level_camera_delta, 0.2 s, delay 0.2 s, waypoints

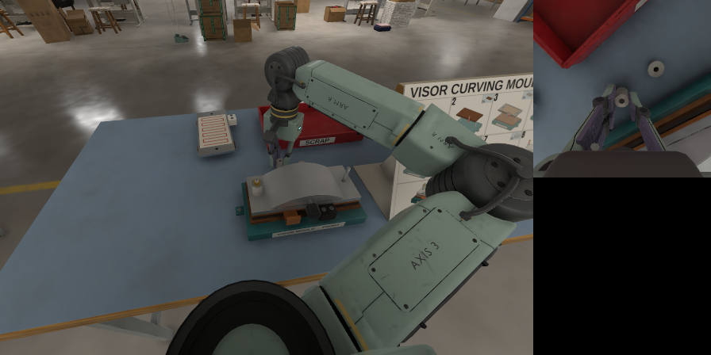R 40 400 430, 0 100 0, 88 0 -47, 20. Base. Head -10 48. Camera 1286, 0 74 67, 100 0 0

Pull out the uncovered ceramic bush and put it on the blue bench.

R500500500500500500510 B500500500 E504499
